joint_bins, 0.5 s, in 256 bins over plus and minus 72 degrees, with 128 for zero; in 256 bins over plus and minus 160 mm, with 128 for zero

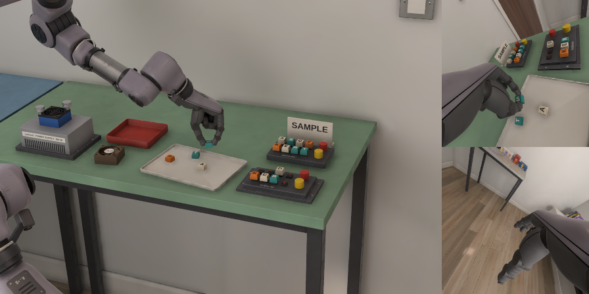R joints 21 22 82 23 -67 -3, 592 -425 190, 0 0 -100, 100 0 0, 96, tips 15 -12 123, 26 105 124, 5 106 125, -16 106 122, -40 102 103. L joints -33 18 108 -21 -58 74, 265 430 63, 1 -1 -100, -60 -80 0, 3, tips 13 -33 124, 21 -58 125, 5 -43 64, -12 -41 57, -27 -39 53. Torso joints 733. Base. Camera 1190 -923 860, -49 75 -45, 84 54 -3

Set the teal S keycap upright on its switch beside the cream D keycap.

128 128 128 128 128 128 255 128 128 128 128 128 128 128 128 128 128 128 128 128 128 128 174 112 96 115 86 159 0 129 128 128 128 129 127 128 127 127 128 127 127 128 127 127 128 128 128 128
